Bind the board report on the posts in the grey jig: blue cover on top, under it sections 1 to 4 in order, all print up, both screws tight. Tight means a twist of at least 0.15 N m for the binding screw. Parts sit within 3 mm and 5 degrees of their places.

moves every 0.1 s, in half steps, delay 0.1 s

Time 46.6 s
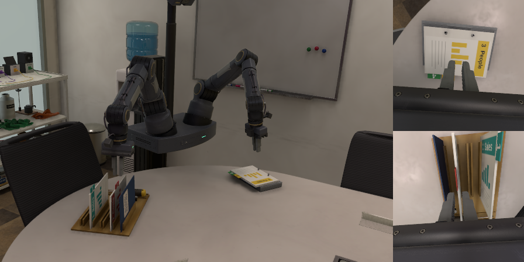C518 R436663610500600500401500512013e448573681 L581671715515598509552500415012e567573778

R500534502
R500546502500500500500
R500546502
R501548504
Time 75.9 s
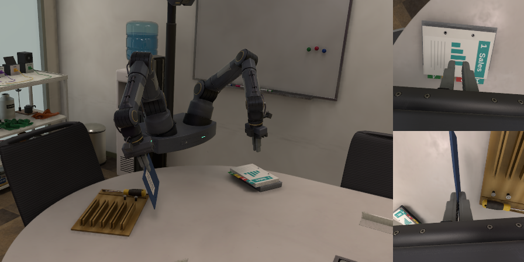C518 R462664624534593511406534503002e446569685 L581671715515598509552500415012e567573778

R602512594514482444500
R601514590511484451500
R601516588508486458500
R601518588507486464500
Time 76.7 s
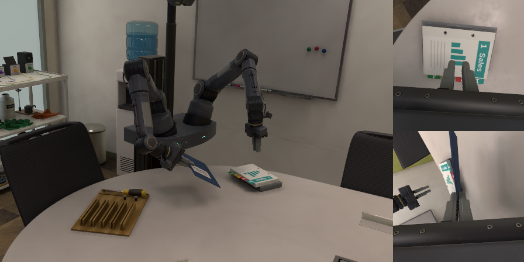C518 R505671661580549535449586495002e443577679 L581671715515598509552500415012e567573778

R599522580499490484500
R599520580499488484500
R599522578499490484500
R599522578499490484500
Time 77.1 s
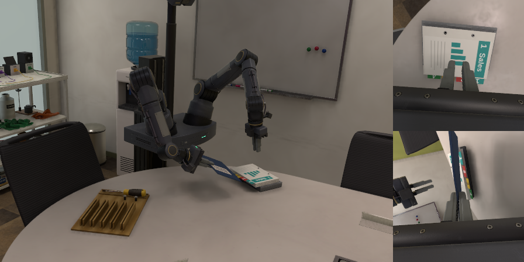C518 R527676678582538542462592491002e450585673 L581671715515598509552500415012e567573778

R599522577499490484500
R596524575499490484500
R589530570502492481500
R576536556506496480500
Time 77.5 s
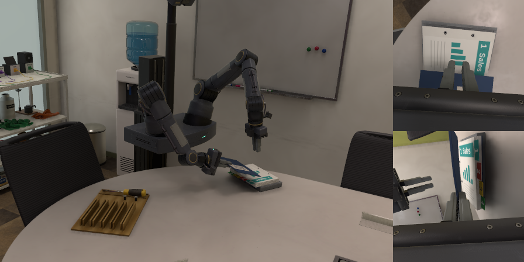C518 R551682696583527549475596488002e461600667 L581671715515598509552500415012e567573778

R552536537509500482500
R535530524507500484500
R514514511
R503504506502500498500
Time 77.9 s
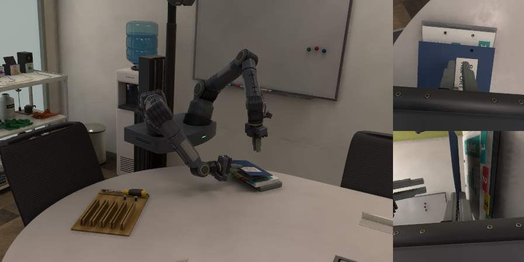C518 R563689705584515552487599493002e468619664 L581671715515598509552500415012e567573778

hold
hold
R500500500
hold
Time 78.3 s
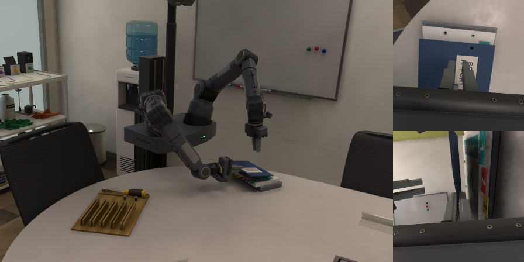C518 R564690706585512552490599494002e469620664 L581671715515598509552500415012e567573778

R507500505
R519500513e521504504
R528502519
R531504521
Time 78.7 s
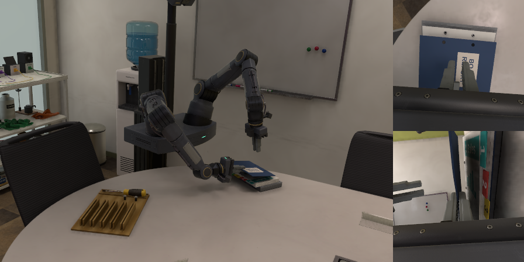C518 R567690707585512552490599494002e470621665 L581671715515598509552500415012e567573778

R525504515
R516506509
R505508503
R500510502
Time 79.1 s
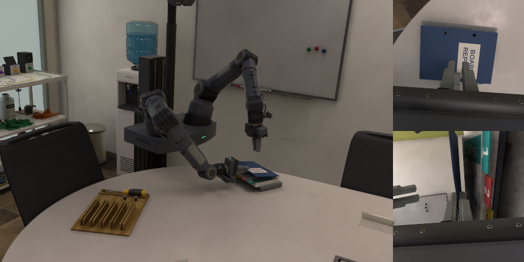C518 R572692709585512552490599494002e475624666 L581671715515598509552500415012e567573778

R498512502
R498514502
R498512500
hold
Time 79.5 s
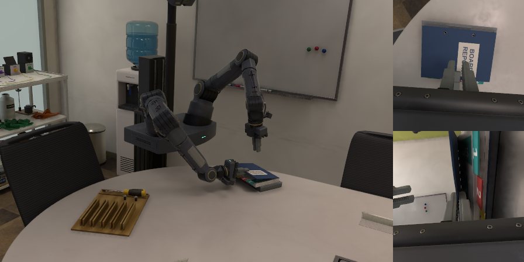C518 R572695709585512552490599494002e475626666 L581671715515598509552500415012e567573778

hold
R498498502
hold
R498498502498500500510 L505510505498500502500
R498498502498500500506 L514528511497500505500
R500498502 L529550521496500509500
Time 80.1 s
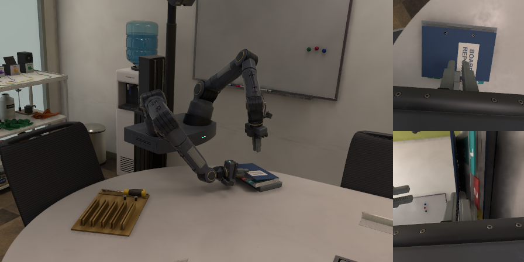C518 R571695709585512552489599494002e475626666 L582672716514599509552500415012e567573778

L540572529492500512500
L545582532491500514500
L543580530491500514500
L535564524492500510500
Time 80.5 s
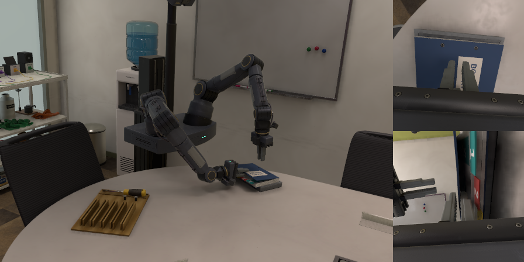C518 R572695709585513552489599493007e475626666 L589686721506600504552500415012e576580781

L522544516495500507500
L510528508
L503518504498500500500
L500512502
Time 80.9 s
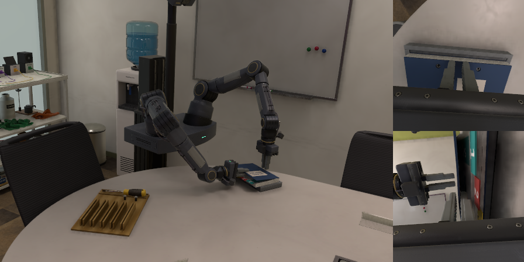C518 R572695709585513552489599493007e475626666 L595697724500600501553501415012e583587783

hold
hold
hold
R487498494
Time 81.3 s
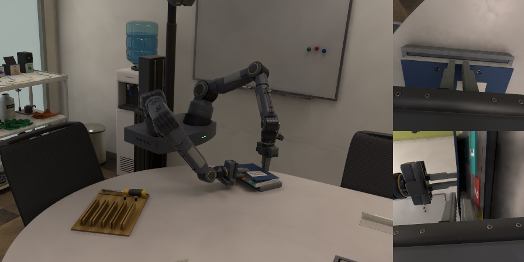C518 R571695709585513552489599493007e475626666 L595698724500600500552500415012e583588783

R473496487
R466496484500500502500
R466496484498500502500
R464494483498500502500
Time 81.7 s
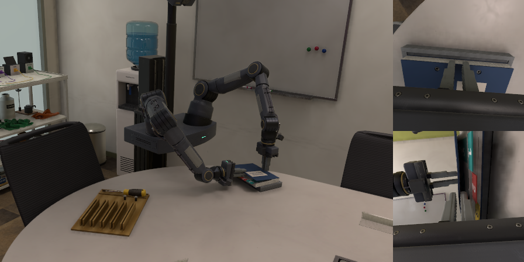C518 R567695707585513552489599493007e472625665 L595698724500600500552500415012e583588783

R461490479498500502500
R461488477497500505500
R462488481497500505500
R475490489
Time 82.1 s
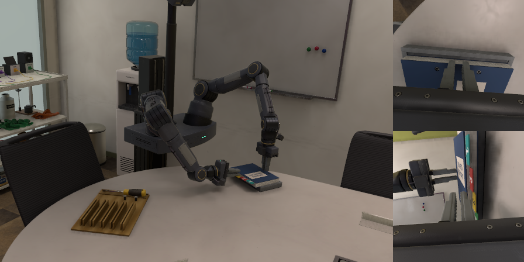C518 R559694702584516551486599492007e466619664 L595698724500600500552500415012e583588783

hold
hold
R500500502
R496498501498498500521 L498496502
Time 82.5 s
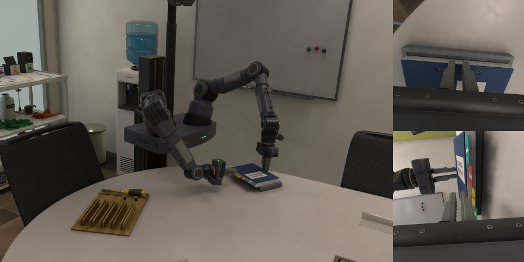C518 R556692700584517551485599491007e464617664 L595698724500600500552500415012e583588783

R479490496490494500500 L499480504
R457478490482486500500 L502462510
R431466479471478499500 L515452536
R411458473463472499500 L529450564
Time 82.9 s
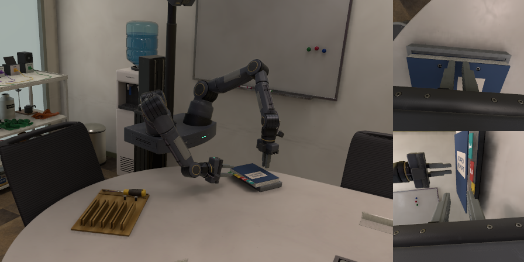C518 R550690698580522555486597481028e463611665 L595693725500600500552500415012e583586784

R396452467455468499500 L537446586
R387452465453466499500e469394539 L539442594
R382460460454466503500 L542442598
R386472459456466505500 L539446594
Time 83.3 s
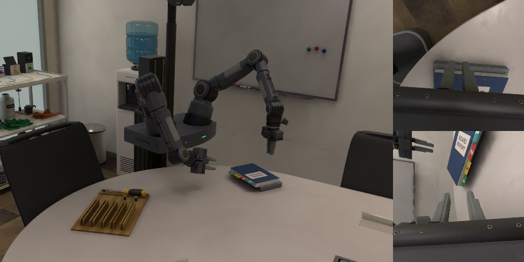C518 R528680691567541562495586449028e455590671 L603682743501600500552499415012e583575800

R383486456457468508500 L541444594
R381496454458470512500 L541442594
R378508450456472515500 L537448586
R380520448459476518500 L531456575
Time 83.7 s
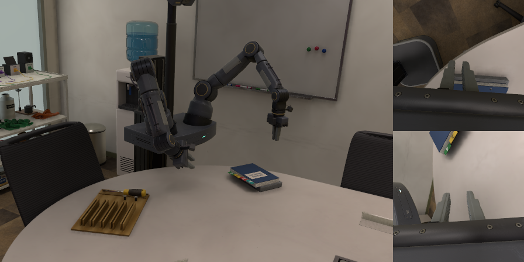C518 R502678681549565558504565424028e449575680 L612670763501600500552499415012e580567817

R379530446459478520500 L523468555
R377534443460478522500 L516478538
R377534443460478522500 L508488519
R377534443458478523500 L502494508
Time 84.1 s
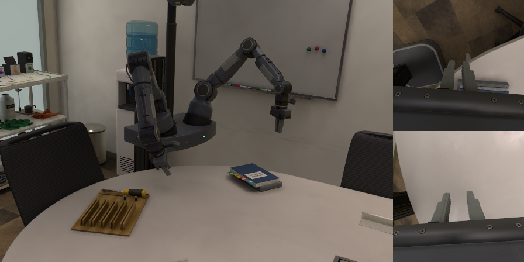C518 R480683670533584544509544411028e445569685 L617664773500600500552500415012e577563826

R377532443458478523500 L498498502
R376530441460478522500
R385528443461480522500
R398526449465482519500
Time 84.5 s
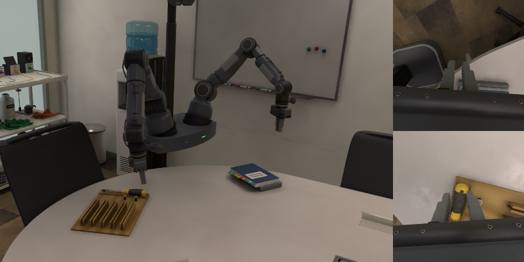C518 R451691656511598518520515403028e441567688 L617663774500600500552500415012e576563827

R423518462472486516500
R444512474480490510500
R471506487
R491500496496498503500
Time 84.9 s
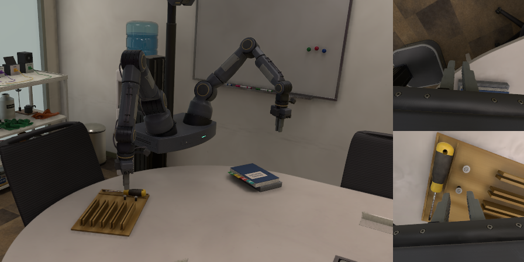C518 R436695649501600501528500404028e438568688 L617663774500600500552500415012e576563827

R500498500
hold
R498502502
R498518502
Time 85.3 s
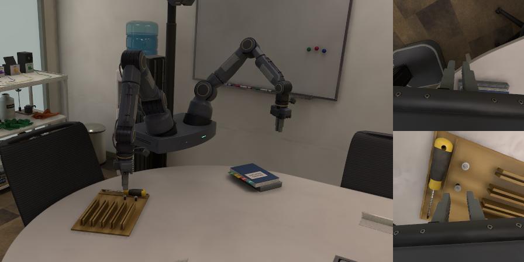C518 R436695648500600500529500404028e438568687 L617664774500600500552500415012e576563827

R500534502
R500536502
R498532502
R498526502
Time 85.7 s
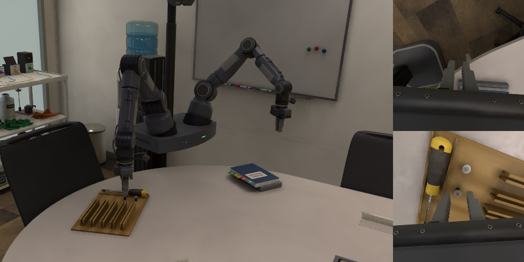C518 R436701648500600500529500404028e438572684 L617664774500600500552500415012e576563827

R498522502
R500510502
R500502502
hold
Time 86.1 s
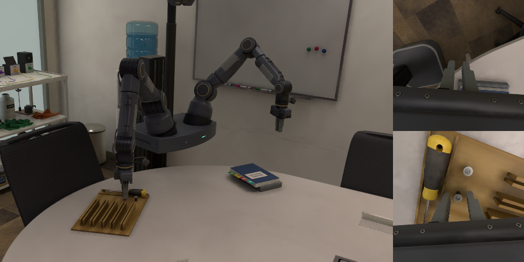C518 R435705649500600500529500404028e438575681 L617663774500600500552500415012e576563827

hold
R498498502500500500482
hold
hold
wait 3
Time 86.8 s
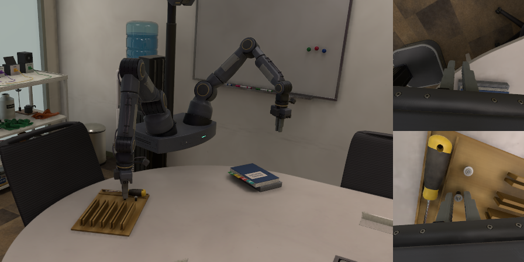C518 R435705649500600500529500404014e438575681 L617663774500600500552500415012e576563827

hold
R500498500500500500496
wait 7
R500482500
R500464500
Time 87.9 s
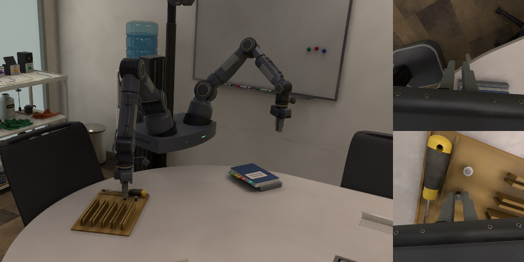C518 R435705649500600500529501404013e438575681 L617664774500600500552500415012e576563827

R505456503500500498500
R514460508504498497500e510474520
R538464517511492496500
R568466525521486494500
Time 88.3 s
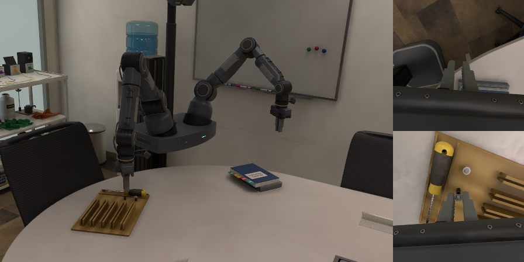C518 R438697649501600502530502405013e438570686 L617664774500600500552500415012e576563827

R597464536529480492500
R612460541535476489500
R621458544537474489500
R623458545538474488500
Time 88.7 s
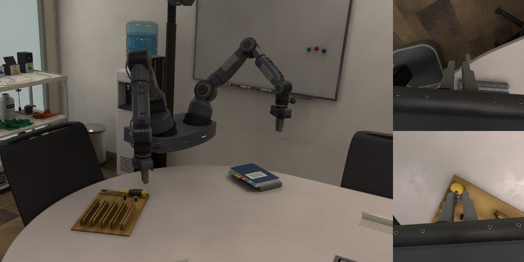C518 R459689657505597524545520413013e444568687 L617664774500600500552500415012e576563827

R621458546538474488500
R621456546536474487500
R617462544530474488500
R617466546527474491500
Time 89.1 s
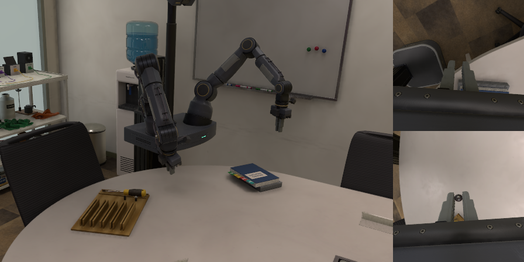C518 R485680666505586550563536431013e453571683 L617664774500600500552500415012e576563827

R617472548523472491500
R613478547517474491500
R613486547510474490500
R613492547504474489500
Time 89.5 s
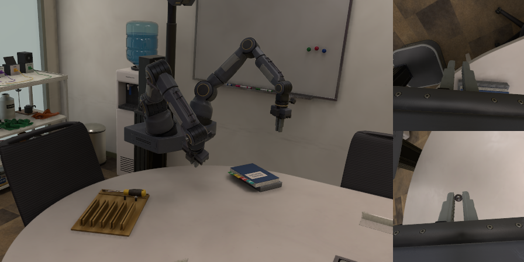C518 R511674676499578563577541451013e465577679 L617664774500600500552500415012e576563827

R613500547498474490500e577522507
R614506549494476489500e582520514
R610512550487476488500e577518520
R610518552481476487500
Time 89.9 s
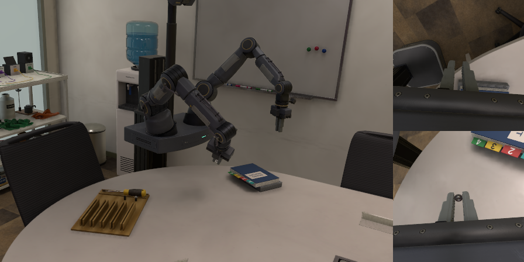C518 R535675686493579561588534467013e481582680 L617664774500600500552500415012e576562827

R608524550475476487500
R610530552471476485500
R612534553467476486500
R610536552465478487500
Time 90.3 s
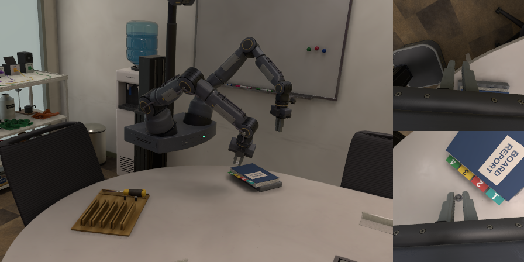C518 R559681697490590543596520479013e499585688 L617664774500600500552500415012e576562827

R610536552462476485500
R607536548462476485500
R605532547465478487500
R594528541469482488500
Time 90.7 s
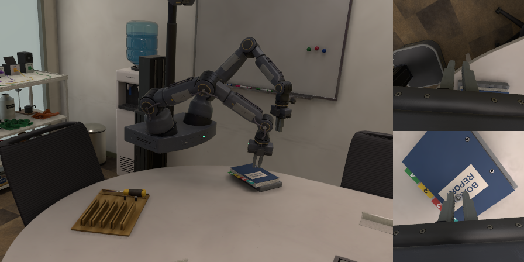C518 R583689708494598516600507493013e517590703 L617664774500600500552500415012e576562827

R574522532475484489500
R547514519484490493500
R522506508491496496500
hold
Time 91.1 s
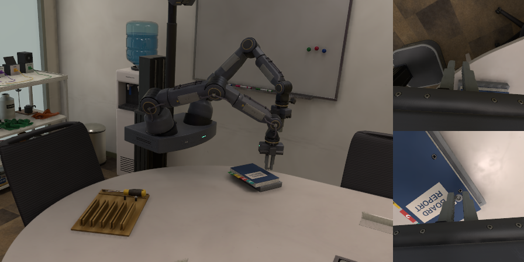C518 R598693715499600500600501502013e528598717 L617664774500600500552500415012e576562827

R498498498
hold
hold
R496504501
R496508501
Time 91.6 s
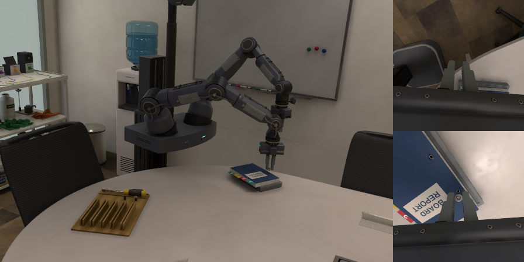C518 R598693714500600499600500502013e528598718 L617664774500600500552500415012e576562827

R496510501
R498510498
R498510498
R498508498
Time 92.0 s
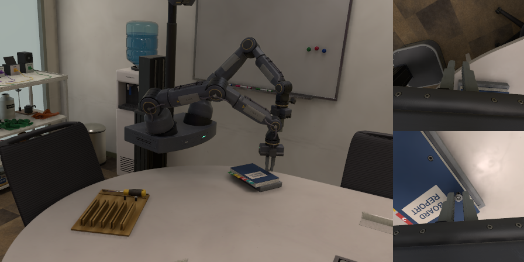C518 R598696715500600499600500502013e529599718 L617664774500600500552500415012e576562827

R498508500
R498508500
R496506501
R498496500
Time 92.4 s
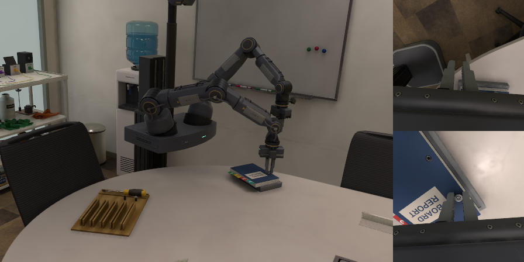C518 R598698715500600500600500502013e529601718 L617664774500600500552500415012e576562827

R498494500
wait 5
R498498498
hold
R496500499
hold
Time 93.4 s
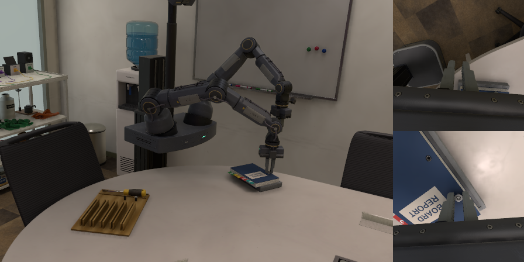C518 R598698714500600499600500502013e529601718 L617664774500600500552500415012e576562827

R496498501
R498498502
hold
R500498500
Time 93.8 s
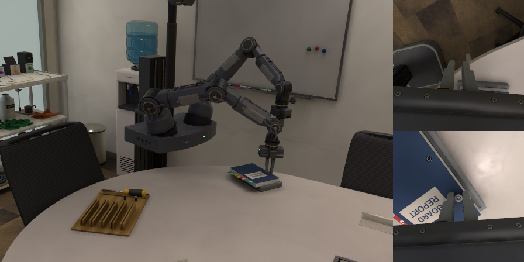C518 R598698715500600499600500502013e529600718 L617664774500600500552500415012e576562827

R500498498
hold
R498500498
hold
R498502500
R498502500
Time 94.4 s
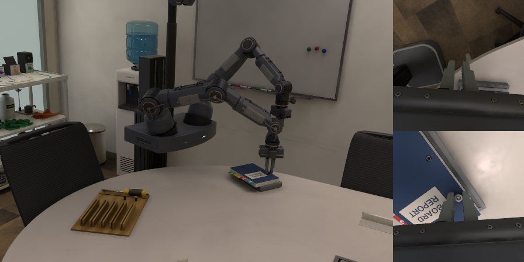C518 R598698715500600500600500502013e529601718 L617664774500600500552500415012e576562827

R498504500
R498502500
hold
hold
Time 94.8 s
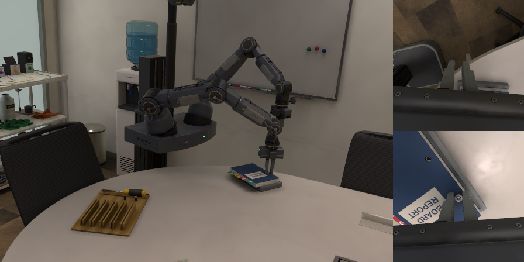C518 R598699715500600499600500502013e529601718 L617664774500600500552500415012e576562827

hold
hold
R496498499
hold
hold
R498498498500500500513
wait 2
